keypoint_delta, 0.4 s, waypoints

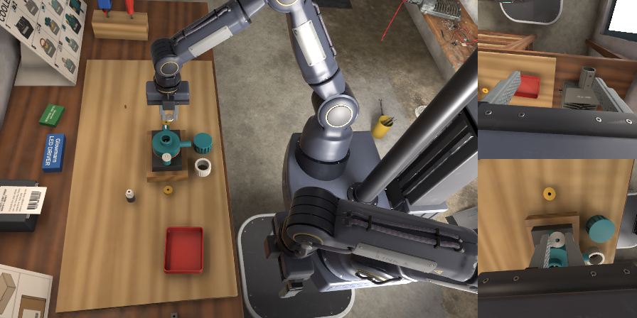R -93 874 678, 0 100 0, 99 0 12, 23. L 170 714 216, 0 100 0, 12 0 -99, 110. Base. Camera 1013, 11 84 53, 99 -12 0

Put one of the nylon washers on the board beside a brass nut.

R532561557523501502478501496 L500500501 B500500500
